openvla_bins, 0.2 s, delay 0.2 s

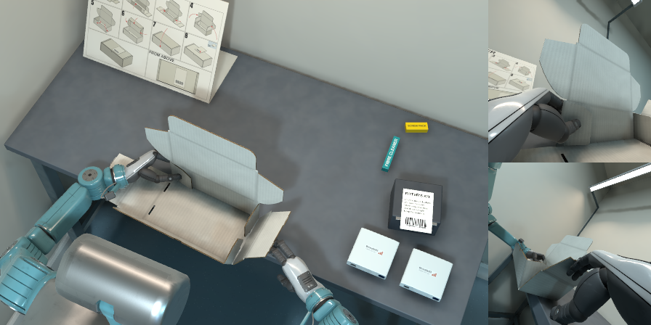R 77 240 1697, -44 -15 89, -29 -91 -29, 64, tips 15 8 124, 21 86 126, 4 86 125. L -173 34 1877, 91 38 16, -39 92 6, 0, tips 24 -46 121, 21 -62 126, 4 -55 124. Base. Camera 2454, -1 -52 -85

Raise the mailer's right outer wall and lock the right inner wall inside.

125 127 127 121 133 144 171 128 128 128 128 128 128 128 128 128 128 128 128 128 128 128 0 128 128 128 128 128 128 128 128 128 128 128 128
